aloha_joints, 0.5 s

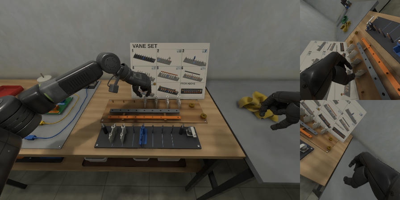R joints 149 93 -111 128 -97 84 -144, 400 -383 972, 0 -1 -100, 100 -1 0, 21, tips 15 21 124, 15 72 125, 6 43 74, -10 40 66, -21 39 59. L joints 96 29 -75 81 98 -61 -41, 601 29 909, 25 -6 -97, -7 99 -8, 5, tips 15 -33 124, 16 -62 126, 6 -43 74, -10 -40 66, -22 -40 59. Torso joints 177. Base. Head 0 32. Camera 170 -2 1264, 74 0 -67, 0 -100 0
[1.669, 0.506, -1.305, 1.415, 1.718, -1.059, -0.722, 0.05, 0.015, -0.033, 0.124, 0.016, -0.062, 0.126, 0.006, -0.043, 0.074, -0.010, -0.040, 0.066, -0.022, -0.040, 0.059, 2.604, 1.620, -1.941, 2.229, -1.687, 1.461, -2.518, 0.22, 0.015, 0.021, 0.124, 0.015, 0.072, 0.125, 0.006, 0.043, 0.074, -0.010, 0.040, 0.066, -0.021, 0.039, 0.059, 0.177, 0.000, 0.000, 0.000, 0.000, 0.559]

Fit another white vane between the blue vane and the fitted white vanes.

[1.653, 0.461, -1.322, 1.330, 1.721, -1.031, -0.780, 0.05, 0.016, -0.033, 0.124, 0.016, -0.062, 0.126, 0.006, -0.043, 0.073, -0.010, -0.041, 0.065, -0.021, -0.040, 0.058, 2.603, 1.621, -1.941, 2.230, -1.687, 1.460, -2.518, 0.22, 0.015, 0.021, 0.124, 0.015, 0.072, 0.125, 0.006, 0.043, 0.074, -0.010, 0.040, 0.066, -0.021, 0.039, 0.059, 0.177, 0.000, 0.000, 0.000, -0.001, 0.559]
